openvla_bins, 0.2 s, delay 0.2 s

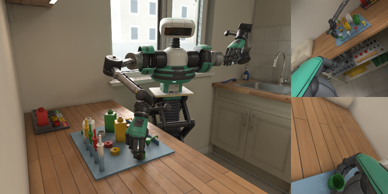R -19 218 766, -1 97 26, -26 24 -93, 31, tips 15 23 124, 24 69 126, 6 69 126, -10 40 66, -22 39 60. L 491 -197 1131, -1 97 26, 75 -17 64, 96, tips 15 12 123, 21 -106 124, 4 -106 125, -13 -107 122, -28 -104 102. Base. Camera 438, 0 -97 -26

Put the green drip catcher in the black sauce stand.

112 101 121 128 140 131 40 129 132 127 127 125 128 128 126 127 128 128 127 128 128 127 128 128 128 128 128 128 255 128 128 128 128 128 128 128 128 128 128 128 128 128 128 128 128 128 128
